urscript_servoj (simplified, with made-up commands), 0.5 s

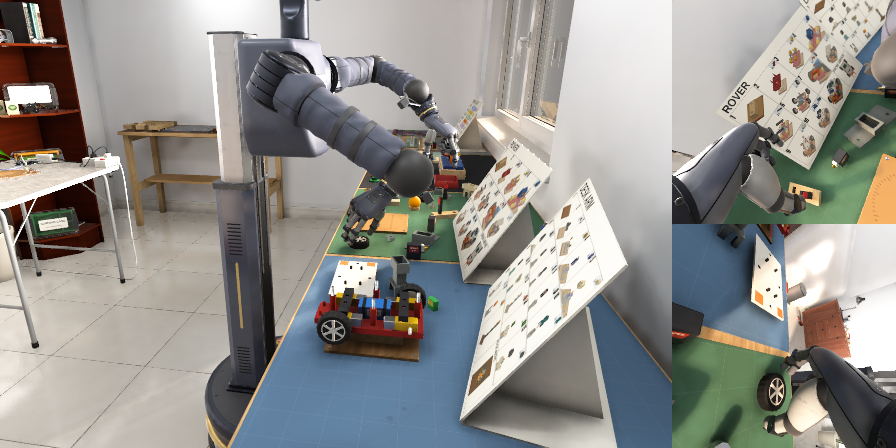R joints 60 16 -99 106 98 -99 -148, 224 -36 782, -35 24 -91, -58 -82 0, 71, tips 15 4 125, 24 90 126, 6 90 125, -10 40 66, -22 39 60. L joints 102 70 -113 134 59 -50 46, 433 200 942, 0 0 -100, -87 50 0, 53, tips 15 0 124, 15 -93 125, 6 -44 74, -10 -40 66, -22 -39 59. Torso joints 679. Base. Camera 359 -1178 1216, -16 93 -33, 99 17 0
right: servoj([1.0469, 0.2774, -1.7300, 1.8486, 1.7092, -1.7230, -2.5877])
right: rq_move(67)
right: set_thumb([0.015, 0.004, 0.125])
right: set_index([0.024, 0.090, 0.126])
right: set_middle([0.006, 0.090, 0.125])
right: set_ring([-0.010, 0.040, 0.066])
right: set_little([-0.022, 0.039, 0.060])
left: servoj([1.7733, 1.2234, -1.9646, 2.3441, 1.0235, -0.8717, 0.7970])
left: rq_move(114)
left: set_thumb([0.015, 0.000, 0.124])
left: set_index([0.015, -0.093, 0.125])
left: set_middle([0.006, -0.044, 0.074])
left: set_ring([-0.010, -0.040, 0.066])
left: set_little([-0.022, -0.039, 0.059])
set_torso([0.679])
set_base([0.000, 0.000, 0.0000])

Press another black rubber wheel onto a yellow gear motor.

right: servoj([1.0280, 0.2731, -1.7453, 1.8185, 1.6818, -1.7110, -2.6123])
right: rq_move(80)
right: set_thumb([0.015, 0.007, 0.125])
right: set_index([0.024, 0.085, 0.125])
right: set_middle([0.006, 0.085, 0.125])
right: set_ring([-0.010, 0.040, 0.067])
right: set_little([-0.021, 0.039, 0.060])
left: set_index([0.015, -0.093, 0.126])
left: set_middle([0.006, -0.043, 0.074])
left: set_ring([-0.010, -0.041, 0.066])
left: set_little([-0.021, -0.039, 0.059])
